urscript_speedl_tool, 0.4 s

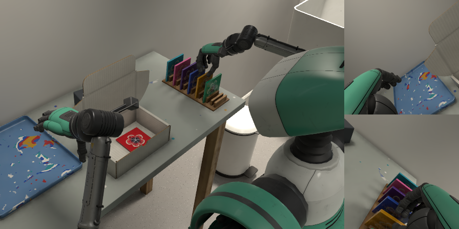R 181 773 1193, -8 99 7, -75 -11 66, 16, tips 15 31 124, 21 62 125, 4 62 125, -12 63 121, -27 64 109. L -195 665 687, -20 96 18, 72 27 -64, 96, tips 15 12 123, 21 -106 124, 4 -106 125, -13 -107 122, -28 -104 102. Base. Camera 1732, 5 63 77, 100 -8 0

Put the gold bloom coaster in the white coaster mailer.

speedl(in_tool([-0.002, -0.002, 0.037, 0.01, 0.01, 0.01]), a=5) # right
rq_move(212) # right
set_thumb([0.000, 0.000, 0.000]) # right
set_index([0.000, 0.000, 0.000]) # right
set_middle([0.000, 0.000, 0.000]) # right
set_ring([0.000, 0.000, 0.000]) # right
set_little([0.000, 0.000, 0.000]) # right
speedl(in_tool([0.000, 0.000, 0.000, 0.00, 0.00, 0.00]), a=5) # left
rq_move(0) # left
set_thumb([0.000, 0.000, 0.000]) # left
set_index([0.000, 0.000, 0.000]) # left
set_middle([0.000, 0.000, 0.000]) # left
set_ring([0.000, 0.000, 0.000]) # left
set_little([0.000, 0.000, 0.000]) # left
set_base([0.000, 0.000, 0.000])
